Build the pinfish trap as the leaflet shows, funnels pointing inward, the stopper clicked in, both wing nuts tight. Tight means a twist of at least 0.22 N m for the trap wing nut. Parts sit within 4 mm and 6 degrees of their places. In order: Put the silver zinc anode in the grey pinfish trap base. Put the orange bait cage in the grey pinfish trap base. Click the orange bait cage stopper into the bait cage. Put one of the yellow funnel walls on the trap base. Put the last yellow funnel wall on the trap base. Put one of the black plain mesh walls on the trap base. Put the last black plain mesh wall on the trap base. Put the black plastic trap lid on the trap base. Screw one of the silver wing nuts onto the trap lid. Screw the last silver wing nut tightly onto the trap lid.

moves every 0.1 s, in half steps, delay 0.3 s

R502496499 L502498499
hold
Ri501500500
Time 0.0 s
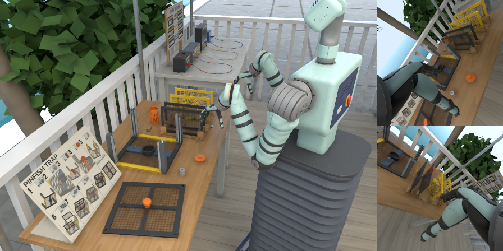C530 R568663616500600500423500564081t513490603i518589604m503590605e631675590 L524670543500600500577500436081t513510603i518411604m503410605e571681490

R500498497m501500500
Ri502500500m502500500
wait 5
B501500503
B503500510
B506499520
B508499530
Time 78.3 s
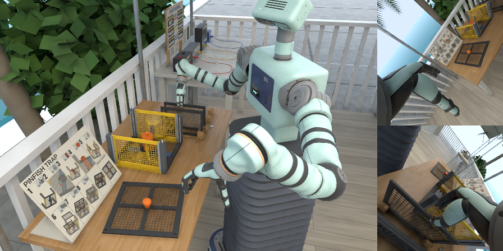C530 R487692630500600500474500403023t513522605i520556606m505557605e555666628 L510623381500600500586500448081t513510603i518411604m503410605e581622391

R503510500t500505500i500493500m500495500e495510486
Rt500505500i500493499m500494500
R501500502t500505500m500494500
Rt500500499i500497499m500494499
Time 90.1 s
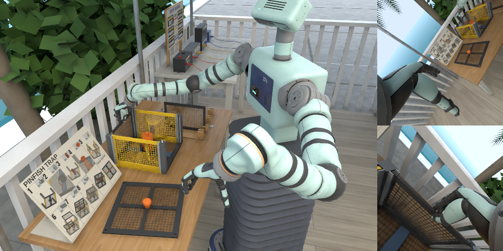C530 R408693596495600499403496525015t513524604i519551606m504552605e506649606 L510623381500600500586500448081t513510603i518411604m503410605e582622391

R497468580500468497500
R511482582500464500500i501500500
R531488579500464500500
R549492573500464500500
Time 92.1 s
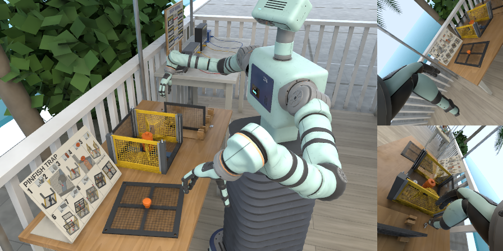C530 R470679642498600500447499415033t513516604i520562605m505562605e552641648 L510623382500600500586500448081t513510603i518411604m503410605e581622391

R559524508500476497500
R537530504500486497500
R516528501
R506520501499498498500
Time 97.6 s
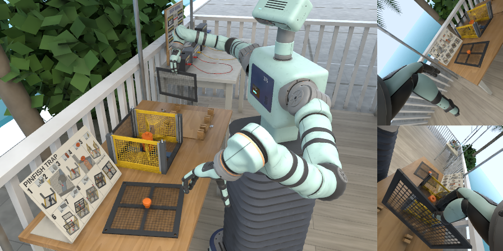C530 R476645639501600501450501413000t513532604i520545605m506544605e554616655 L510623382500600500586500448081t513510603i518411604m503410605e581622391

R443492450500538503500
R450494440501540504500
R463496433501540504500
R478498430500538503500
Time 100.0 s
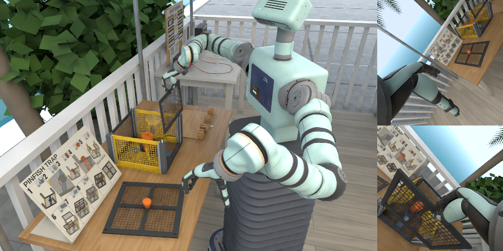C530 R476646577500600500404500526000t513532604i520545605m506544605e521605643 L510623381500600500586500448081t513510603i518411604m503410605e582622391

R502508499506494505500
R502512499507492507500
R502514499509494509500
R502516499506496505500
R502516499503496505500
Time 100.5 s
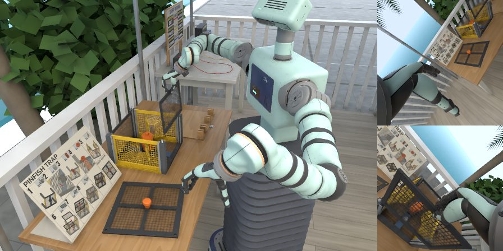C530 R475647577497600504403496524000t513532604i520545605m506544605e521607642 L510623381500600500586500448081t513510603i518411604m503410605e581622391

R503516500
R503516500
R501514502
R500512500
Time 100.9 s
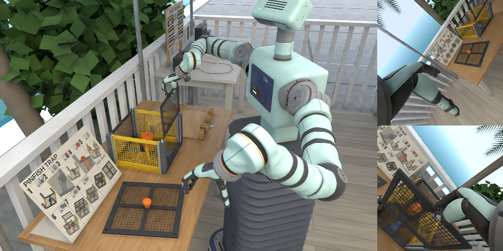C530 R475651577493599507402491520000t513532604i520545605m506544605e520611642 L510623381500600500586500448081t513510603i518411604m503410605e581622391

R501508494
R500504493
R499504496
R502506499497500500500
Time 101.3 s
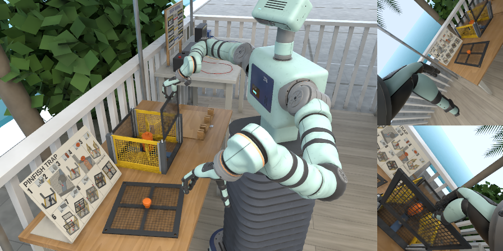C530 R475655576493599507402491520000t513532604i520545605m506544605e520614641 L510623381500600500586500448081t513510603i518411604m503410605e581622391

R503508505496500501500
R504510509494500502500
R506506508
R505502507497500502500
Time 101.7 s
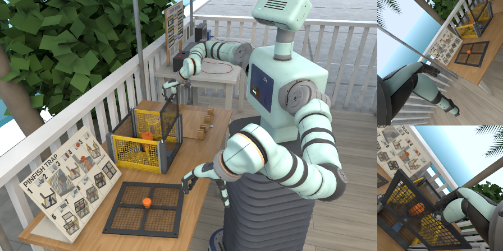C530 R475657575493600506402492520000t513532604i520545605m506544605e520615641 L510623381500600500586500448081t513510603i518411604m503410605e581622391

R502500503
hold
hold
R502518503
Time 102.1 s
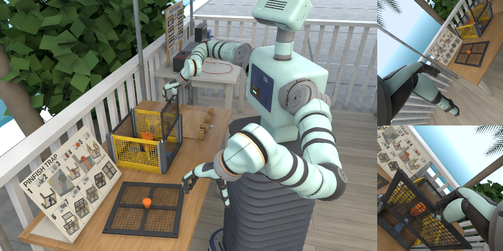C530 R475658576491600503403491520000t513532604i520545605m506544605e522615643 L510623381500600500586500448081t513510603i518411604m503410605e581622391

R502544506497500500500
R502564506
R503578505498500501500
R502588503498500501500
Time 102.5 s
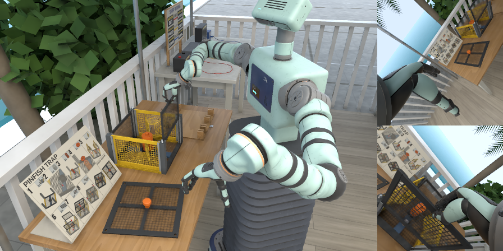C530 R475662577492600503403491520000t513532604i520545605m506544605e523618643 L510623381500600500586500448081t513510603i518411604m503410605e581622391

R503594500
R504590502
R504578502
R503556500
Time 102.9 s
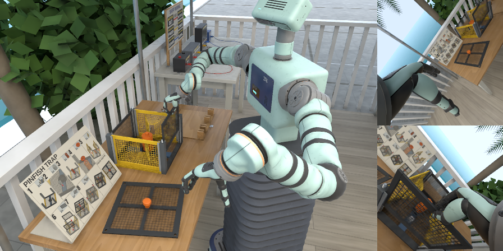C530 R475680577492600502403492521000t513532604i520545605m506544605e527630642 L510623381500600500586500448081t513510603i518411604m503410605e581622391

R503534500
R503518500
R501508502
hold
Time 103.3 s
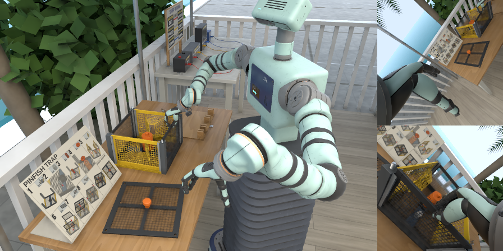C530 R475696577492600502403491521000t513532604i520545605m506544605e529638640 L510623381500600500586500448081t513510603i518411604m503410605e581622391

hold
hold
Rt503520491i498490496m499489494
R501498502t501507498i499497499m500496499
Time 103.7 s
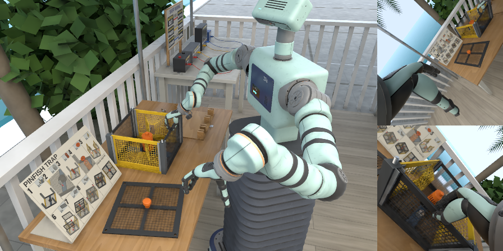C530 R475698577491600502403491521000t513532604i520545605m506544605e529639640 L510623381500600500586500448081t513510603i518411604m503410605e581622391

Rt500499500i500501500m499500500
R501496502t499499500i500501500m499501500
Rt499499500i500502500m500502500
R501492502t500499500i500502500m500503500
R503474500t500495499i500506499m499507499
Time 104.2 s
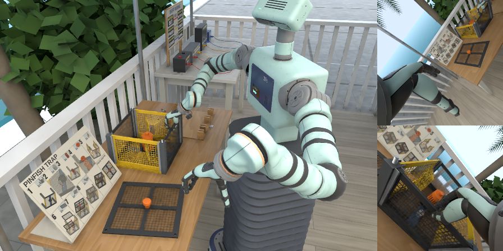C530 R475698577491600502403491521003t514530604i520547606m506545606e529639640 L510623381500600500586500448081t513510603i518411604m503410605e581622391

R502454499t500489500i500511500m499512499
R498440487500496500500t499485500i500515500m499515500
R494434470500492500500t499483500i500517500m500517500
R486448441499486498500t500482500i500517500m500517500e457500469
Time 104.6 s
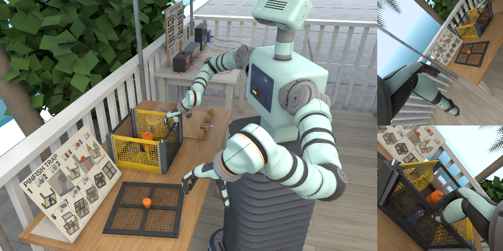C530 R475694577491600502403491521011t513527604i520551605m506551605e529637641 L510623381500600500586500448081t513510603i518411604m503410605e581622391

R480466416500480497500t500488500i500512500m500512500e444520449
R476482402500478497500e441530434
R476492400499476498500
R476494400499476498500
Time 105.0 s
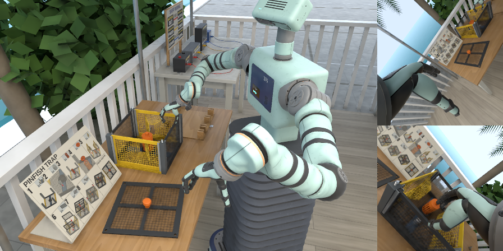C530 R472682565492600501401492510056t513505604i520573606m506573605e520637634 L510623381500600500586500448081t513510603i518411604m503410605e581622391

R478498398499476498500
R479504400498476497500
R477512401498476497500
R477526404499474498500
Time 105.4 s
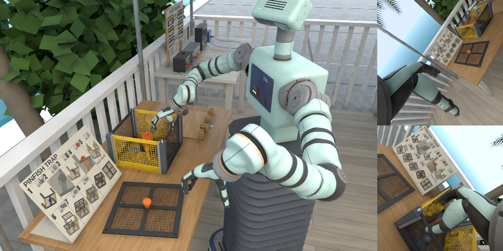C530 R467681545494600500400494495060t512503604i520575606m506575605e509643617 L510623381500600500586500448081t513510603i518411604m503410605e582622391

R477538408499474498500
R480550416499476498500e483510431
R484560421499476498500e489510432
R482564422499476498500e494510429
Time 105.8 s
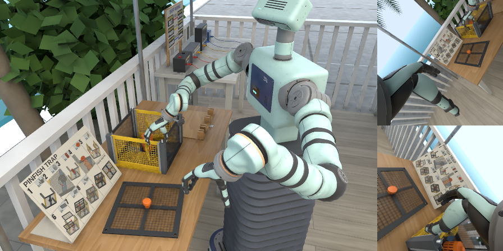C530 R462686523497600500403497476060t512503604i520575606m506575605e502646600 L510623381500600500586500448081t513510603i518411604m503410605e582622391

R481564423497476500500
R482564425497476500500
R484566428500476500500
R486566441500480500500
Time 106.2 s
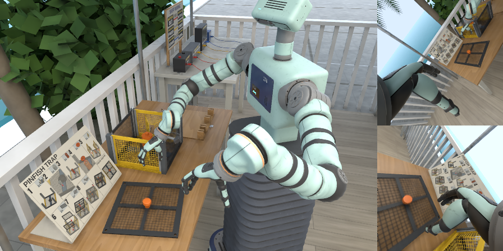C530 R457699504500600500409500459060t512503604i520575606m506575605e500648583 L510623381500600500586500448081t513510603i518411604m503410605e582622391

R489564456498486501500
R494550477
R499534496498498501500
R502520503
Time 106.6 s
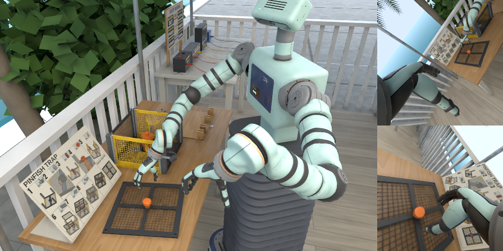C530 R453716488501600501417501444060t512503604i520575606m506575605e503649566 L510623381500600500586500448081t513510603i518411604m503410605e582622391

R502510503
hold
hold
hold
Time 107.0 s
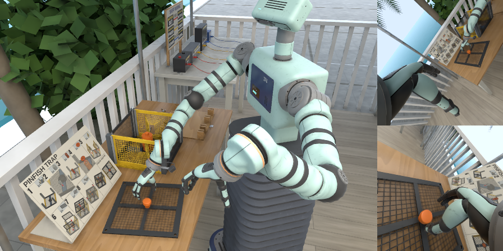C530 R453721487500600500418501443060t512503604i520575606m506575605e505650562 L510623381500600500586500448081t513510603i518411604m503410605e582622391

R500514503t500507500i500496500m500495500
R498530504498498501500
R500536503i500496500m500495500
R500538503t500505500i500496500m500495500
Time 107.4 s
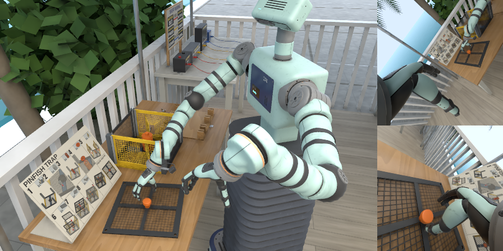C530 R453722487500600500418500443060t512503604i520575606m506575605e505651560 L510623381500600500586500448081t513510603i518411604m503410605e582622391

R502530503t500505500i500496500m500495500
R502516503i500495500m500495500
R502506503t500504500i500495500m500494500
R502502503t500504500i500495500m500494500
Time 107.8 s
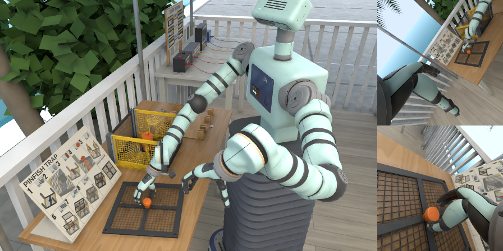C530 R452732487500600500418500443044t513512604i520569606m506567606e509652554 L510623381500600500586500448081t513510603i518411604m503410605e582622391

Rt500504500i500494500m500494500
Rt500503500i500494500m500494500
Rt500498500i500494500m500499500
Ri500494500
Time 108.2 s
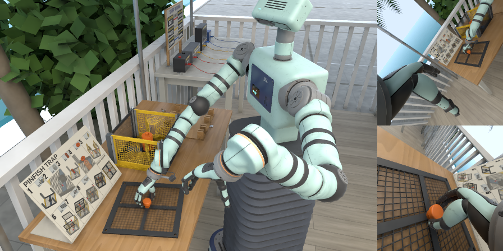C530 R452733487500600500418500443035t513515604i520564606m506561606e510652552 L510623381500600500586500448081t513510603i518411604m503410605e582622391

Rt500504500i500498500m500497499
Rt501511499i499497499m500494498
hold
Rt501511498
Rt501512498i500496499
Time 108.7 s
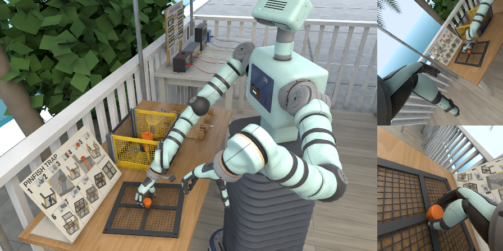C530 R452733487500600500418500443030t512515605i520558606m506558605e510652552 L510623381500600500586500448081t513510603i518411604m503410605e582622391

Rm499494498
R501494502i500495499
R501476502t501512498
R502452503
R502426506t501514497i499494498m500493498e463484555
R502404503t501515496i499493498m500492497e462474554
R502392503e465468544
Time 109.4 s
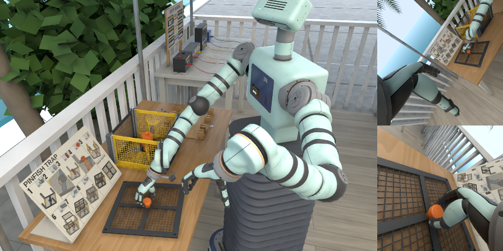C530 R452730487500600500418500443029t513516605i520558606m505558605e508652557 L510623381500600500586500448081t513510603i518411604m503410605e582622391

R502390503t501515497e468464535
R501390502e471462528
R501392502e472460519
R501390502e474456516
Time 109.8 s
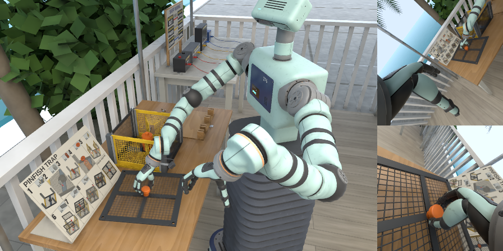C530 R452710487499600500418499443029t513517604i520558605m505558605e500646568 L510623381500600500586500448081t513510603i518411604m503410605e582622391

R502388503e475452510
R501390504e477450506
R501390502e480448502
R501390502e480444499
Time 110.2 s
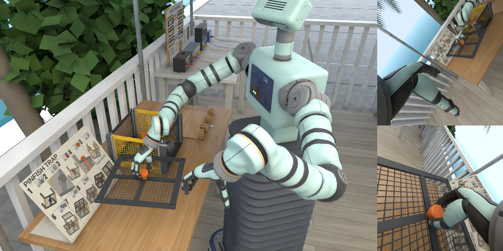C530 R452687487499600500418499443029t513517604i520558605m505558605e494637573 L510623381500600500586500448081t513510603i518411604m503410605e582622391

R501390502
R502394503
R502402503
R501424502
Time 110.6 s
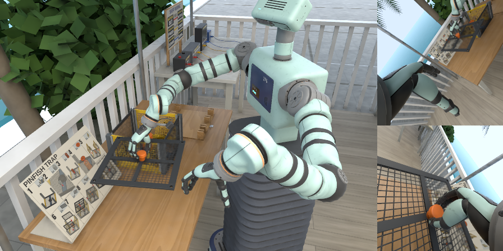C530 R452664487499600500418499443029t513517604i520558605m505558605e490625574 L510623381500600500586500448081t513510603i518411604m503410605e582622391

R501446502
R502470503
hold
hold
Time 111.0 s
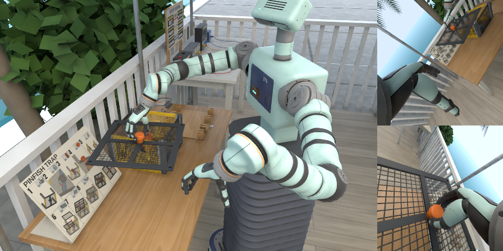C530 R452647487500600500418500443029t513517604i520558605m505558605e488616573 L510623381500600500586500448081t513510603i518411604m503410605e582622391

hold
R502500503 L502500503e503496498
R502512503e498516497 L502512503e519490492
R501528502t500515497m500493498e495534496 L502528503e526492489
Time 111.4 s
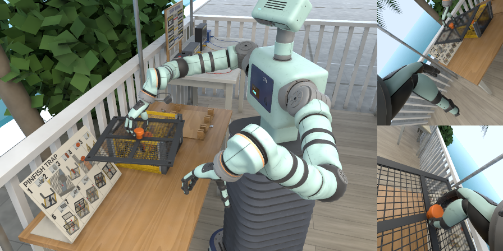C530 R452645487500600500418500443029t513517604i520558605m505558605e488616573 L510623381500600500586500448081t513510603i518411604m503410605e582622391

R501542502e493546497 L501540502500500500500e525504490
R500550503e492550499 L501550502e521514492
R500546503499502498500e492548499 L501548502500500500500e515520494
R502538503e492544499 L502538503e509522496
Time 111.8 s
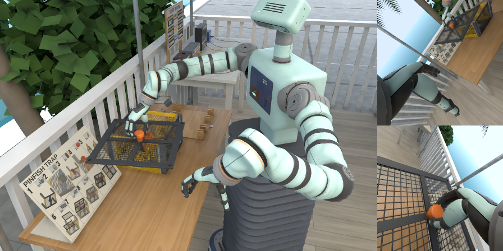C530 R452652487500600500418500443029t513517604i520558605m505558605e487622573 L510630381501600500586500448081t513510603i518411604m503410605e587621389

R502528503500500500500e489536498 L502528503e505520497
R502532503e489540498 L503534505e505522497
R502536503e489542498 L503536505e505526497
R502532503e487538499 L504534502e503524498
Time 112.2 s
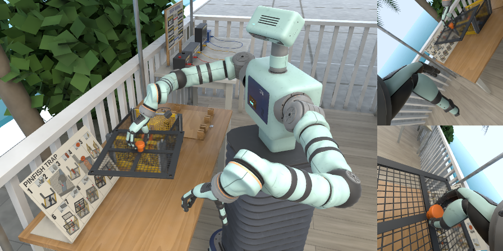C530 R452661487501600500418500443029t512517604i520558605m505558605e485632573 L509639381501600500586499448081t513510603i518411604m503410605e590625388

R502530503e487536499 L504532502e503522498
R504522502e486532498 L505522504e503518498
Re487516499 L505508504e503508500
R505496504 L505498504
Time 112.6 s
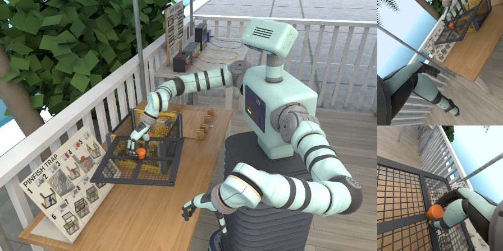C530 R452670487501600500418500443029t512517604i520558605m505558605e482641574 L509648381501600500586499448081t513510603i518411604m503410605e592630388

hold
hold
R502498503
hold
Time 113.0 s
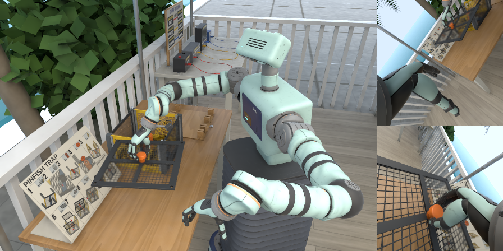C530 R452672487501600500418500443029t512517604i520558605m505558605e481643574 L509650381500600500586500448081t513510603i518411604m503410605e593631388

B498498503
R501498502 B493492509
R503496505500500503500 B486484518
B479477527
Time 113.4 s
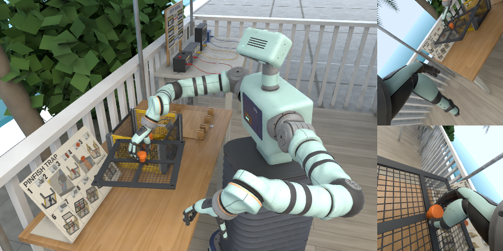C530 R452672487501600500418500443029t512517604i520558605m505558605e481643574 L510650381501600500586500448081t513510603i518411604m503410605e594631388

B474470535
B469463543
R502496503 B464457549
L501498504 B461453553
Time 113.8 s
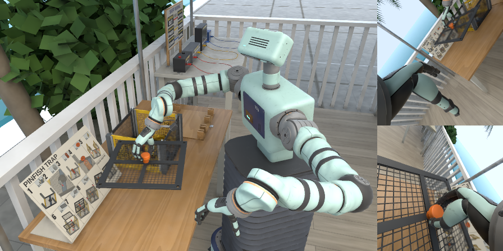C530 R460672488500600500422500438029t512517604i520558605m505558605e483643578 L524650385501600500589500454081t513510603i518411604m503410605e611631400

B459451556
B457449559
B457449559
B458450557
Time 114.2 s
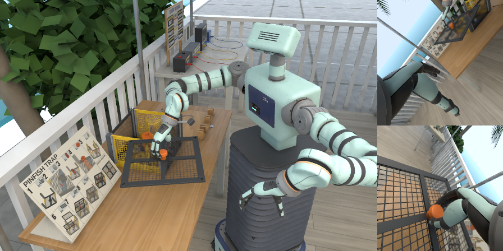C530 R477672492500600500432500427029t512517604i520558605m505558605e486643584 L556650401501600500595500468081t513510603i518411604m503410605e640631430

B460452554
B463456550
B467461545
L500500500500500500500 B472467538
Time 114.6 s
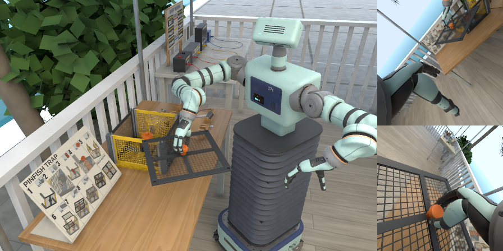C530 R497671500500600500446499416029t512517604i520558605m505558605e489643592 L591650424500600500599500485081t513510603i518411604m503410605e667631467

B478474530
B484482521
B490490512
hold
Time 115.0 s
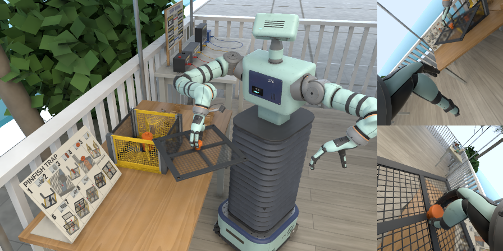C530 R509671508500600499457499410029t512517604i520558605m505558606e491643597 L612650445500600500600500498081t513510603i518411604m503410605e682631494

hold
hold
hold
hold
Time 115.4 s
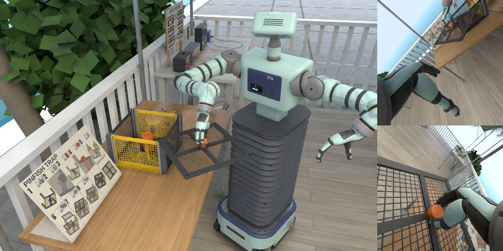C530 R512672510500600499460499408029t512517604i520558605m505558606e491643598 L617650451500600500600500502081t513510603i518411604m503410605e684631500

hold
hold
hold
R487496516500496500500
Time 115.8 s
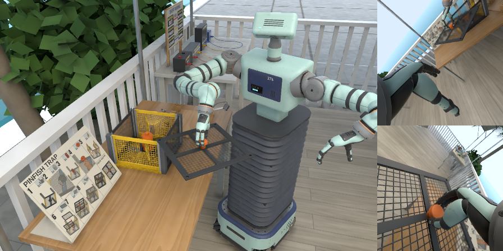C530 R512672510500600500460500408029t512517604i520558605m505558606e491643599 L617650450500600500600500501081t513510603i518411604m503410605e685631500

R469496536500490500500
R451496556500484500500 L500494507
R439498570500480500500
R432500577500476500500
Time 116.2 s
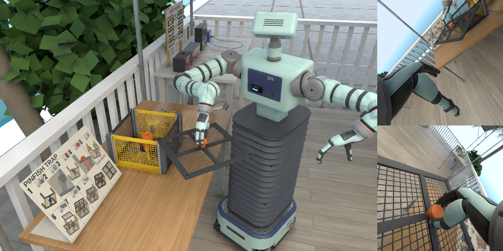C530 R510672512500600500462500407029t512517604i520558605m505558606e488644603 L617650450500600500600500501081t513510603i518411604m503410605e685631500

R430500578500476500500
R430498578502476499500t502515496i498493498m500492497
R430498578502476499500
R430500578500476500500
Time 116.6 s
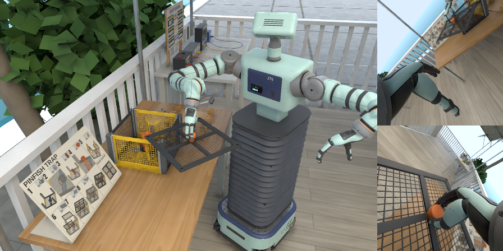C530 R497672527499600499478499403029t512517604i520558605m505558606e480647622 L617650450500600500600500501081t513510603i518411604m503410605e685631500

R429500579500476500500
R427498578502476499500
R427498578502476499500e503506557
R429500579500476500500
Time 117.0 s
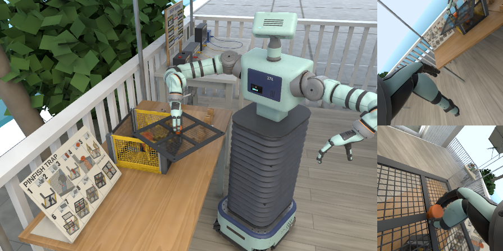C530 R482673543500600499496499400029t513517604i519558605m505558605e478647641 L617650450500600500600500501081t513510603i518411604m503410605e685631500

R430500578500476500500
R430500578503476500500
R430500578503476500500
R430500578500474500500
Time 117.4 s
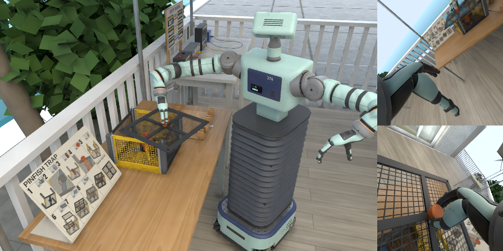C530 R466674560500600499514499401029t513517604i519558605m505558605e479648653 L617650450500600500600500501081t513510603i518411604m503410605e685631500

R432500574500476500500t500515497i499493499
R443508565500480500500
R455516551503484500500
R475522530
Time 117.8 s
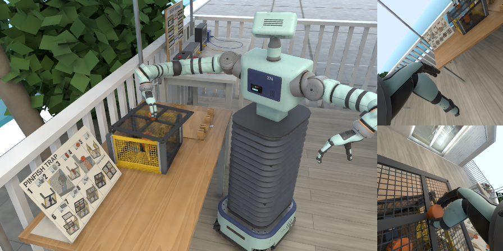C530 R450674577500600499533499405029t513517604i519558605m505558605e480646658 L617650450500600500600500501081t513510603i518411604m503410605e685631500

R492522513
R499514506500498500500
R501506502
R501500502
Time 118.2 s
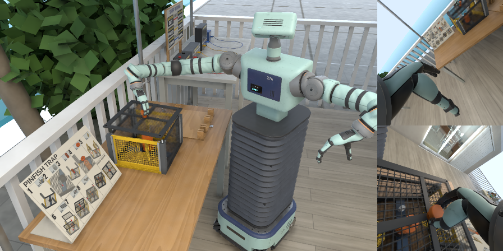C530 R442679586500600500541500409029t513517604i519558606m505558605e480648657 L617650450500600500600500501081t513510603i518411604m503410605e685631500

hold
hold
hold
hold
